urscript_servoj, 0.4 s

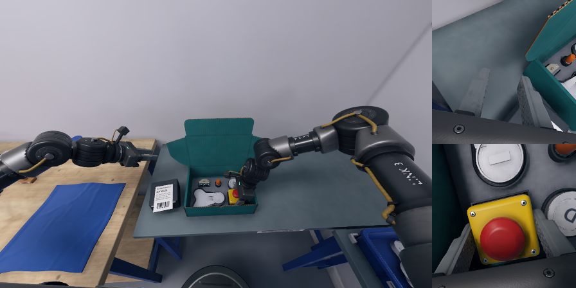R joints 90 18 -121 108 -46 -7 -99, 446 -75 898, -2 26 -97, 100 8 0, 67. L joints 48 67 -47 121 -50 -12 -95, 537 294 1063, 56 -52 -65, -68 -73 0, 35. Torso joints 821. Base. Camera 133 3 1522, 72 3 -69, 4 -100 0
servoj([1.5709, 0.3108, -2.1052, 1.8765, -0.7942, -0.1161, -1.7325]) # right
rq_move(101) # right
servoj([0.8433, 1.1718, -0.8249, 2.1080, -0.8704, -0.2011, -1.6596]) # left
rq_move(173) # left
set_torso([0.821])
set_base([0.000, 0.000, 0.0000])

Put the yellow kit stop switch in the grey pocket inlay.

servoj([1.5646, 0.3120, -2.1077, 1.8730, -0.7910, -0.1210, -1.7378]) # right
rq_move(128) # right
